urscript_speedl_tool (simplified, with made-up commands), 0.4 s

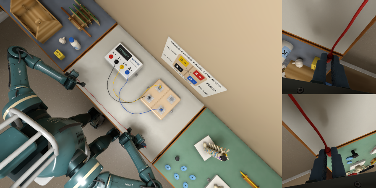R 21 1099 -192, 53 78 -33, 71 -20 68, 11. L -504 1101 315, -34 78 53, -68 19 -71, 11. Base. Camera 1177, 0 99 15, 100 0 0

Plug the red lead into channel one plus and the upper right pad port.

right: speedl(in_tool([-0.009, 0.243, -0.122, -0.43, 0.72, 0.71]), a=5)
right: rq_move(254)
left: speedl(in_tool([-0.012, -0.175, -0.137, 0.42, 0.63, -0.72]), a=5)
left: rq_move(255)
set_base([0.000, 0.000, 0.000])
